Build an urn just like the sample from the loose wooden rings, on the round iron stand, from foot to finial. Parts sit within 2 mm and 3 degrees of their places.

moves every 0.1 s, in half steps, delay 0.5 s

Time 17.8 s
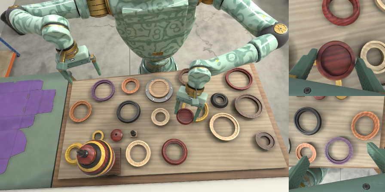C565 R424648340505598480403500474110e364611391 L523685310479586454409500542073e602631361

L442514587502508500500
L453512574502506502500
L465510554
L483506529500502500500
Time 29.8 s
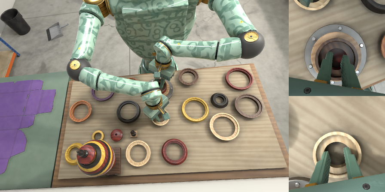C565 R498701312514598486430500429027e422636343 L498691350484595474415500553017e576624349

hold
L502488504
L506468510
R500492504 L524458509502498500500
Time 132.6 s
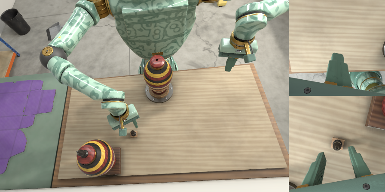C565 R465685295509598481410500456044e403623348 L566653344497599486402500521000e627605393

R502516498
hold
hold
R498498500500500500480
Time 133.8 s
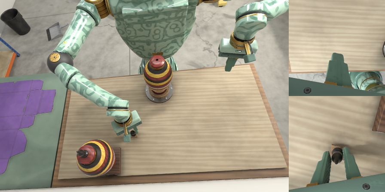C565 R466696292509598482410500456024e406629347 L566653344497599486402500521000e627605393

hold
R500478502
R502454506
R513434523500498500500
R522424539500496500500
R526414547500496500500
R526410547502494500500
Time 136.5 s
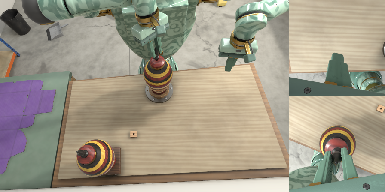C565 R498628348512598484421500439018e419578357 L566653344497599486402500521000e627605393

R500512500
R500508502
R500510502
R500512502
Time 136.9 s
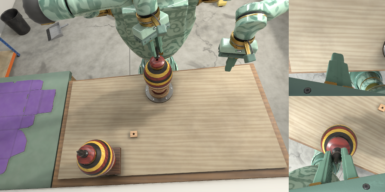C565 R498628348513598484421500439018e420577356 L566653344497599486402500521000e627605393

R498510500
R498508500500498500500
R500506502
R500504502
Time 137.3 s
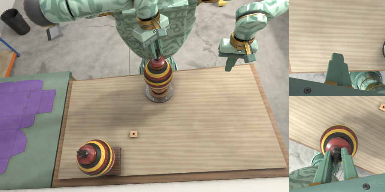C565 R499631348513598484421500439018e420579356 L566653344497599486402500521000e627605393

hold
hold
R500502500500500500526
hold
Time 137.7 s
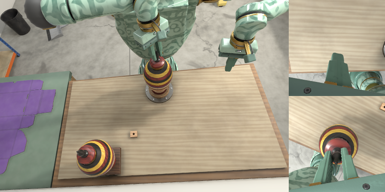C565 R498633348513598484421500438018e419580355 L566653344497599486402500521000e627605393

hold
hold
R500494502
R496476506
R492456508
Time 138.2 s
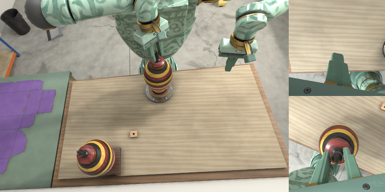C565 R498634348513598484421500438040e419580355 L566653344497599486402500521000e627605393

R482442507500502500500
R470442505500504500500
R442468495500506500500
R417498486502508502500
R405522482502512502500e419534516
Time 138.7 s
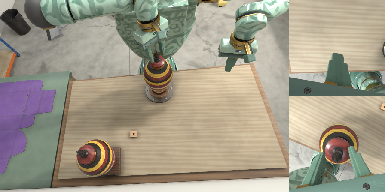C565 R498632349513598484421500438044e419579355 L566653344497599486402500521000e627605393

R405534482502514502500
R407544484504516502500
R409548484504516502500
R411552484504518502500
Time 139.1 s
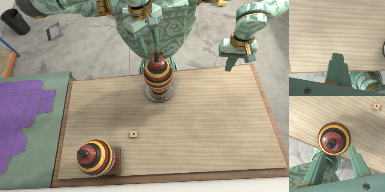C565 R491622349513598483420500440044e412575361 L566653344497599486402500521000e627605393

R413552484502518504500
R415554484502516504500
R417556484504516502500
R417556484504514502500
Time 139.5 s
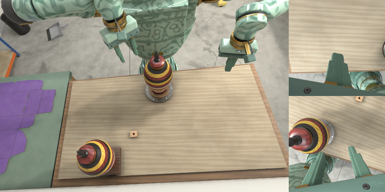C565 R471628345510598484414501448044e395583365 L566653344497599486402500521000e627605393

R421552484502512502500
R435542487500508502500
R452532490500506502500
R476516495
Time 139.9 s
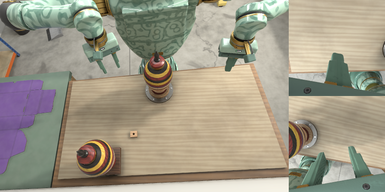C565 R452640341507599485409501459044e380594372 L566653344497599486402500521000e627605393

R492504498
hold
hold
hold
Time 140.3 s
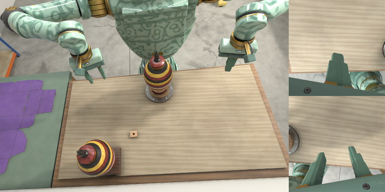C565 R435651338505599487405501468044e370605381 L566653344497599486402500521000e627605393

hold
hold
hold
hold
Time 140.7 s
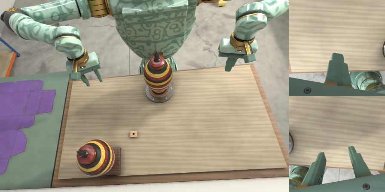C565 R432653337504599487405500469044e369607383 L566653344497599486402500521000e627605393

hold
hold
hold
hold
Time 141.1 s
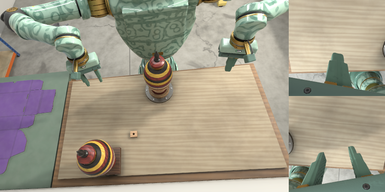C565 R432653337504599487405500469044e369607382 L566653344497599486402500521000e627605393

hold
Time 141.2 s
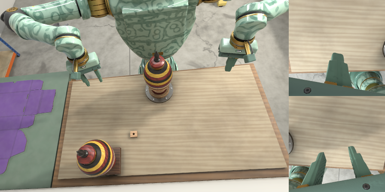C565 R432653337504599487405500469044e369607382 L566653344497599486402500521000e627605393

hold
hold
R500500502
done
